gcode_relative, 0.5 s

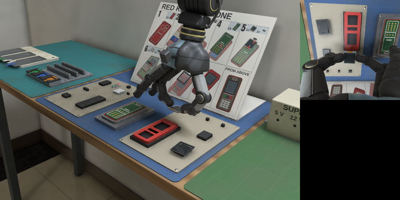R 674 -354 54, -17 9 -98, 36 93 2, 28, tips 0 -28 158, 30 115 164, 0 24 160, -30 116 164. Camera -11 -569 398, 84 36 -41, 40 -92 3

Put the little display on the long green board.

G91 G1 X10.1 Y123.3 Z-20.2 A-3.6 B-8.9 C1.9 S25.2
